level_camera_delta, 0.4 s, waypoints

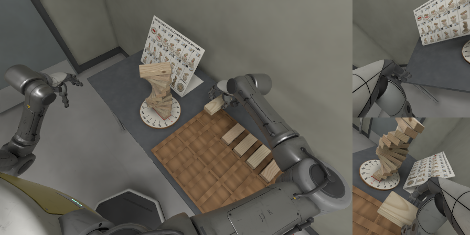R 195 665 483, 0 100 0, -61 0 80, 45, tips 13 19 134, 26 80 136, 7 80 136, -11 44 62. L -458 638 505, 0 100 -1, -11 -1 -99, 104, tips 9 10 133, 25 -112 135, 6 -113 135, -11 -113 131. Base. Camera 1587, 0 86 52, 100 -1 0

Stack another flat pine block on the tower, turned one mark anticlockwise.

R450410520499496500485t500514498i499494499m500492498r499502498 L499500500500500500500 B500500500
